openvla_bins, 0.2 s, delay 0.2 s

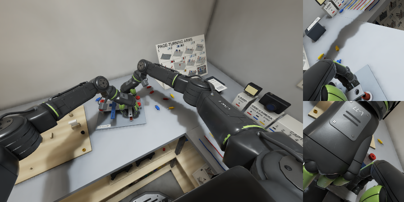R -130 -3 715, 0 73 68, -98 13 -14, 14, tips 16 31 125, 24 60 126, 7 60 125, -10 43 56, -22 42 51. L -115 67 653, 0 70 72, -98 13 -13, 22, tips 15 -29 124, 24 -66 125, 6 -66 126, -10 -40 66, -21 -39 60. Base. Head -23 46. Camera 574, 0 -70 -72

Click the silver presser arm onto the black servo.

128 129 128 128 128 128 1 127 120 132 129 133 130 128 133 130 128 128 128 128 128 128 128 128 128 128 128 128 85 128 133 128 128 123 128 128 123 128 128 128 128 128 128 128 128 128 128 128 128
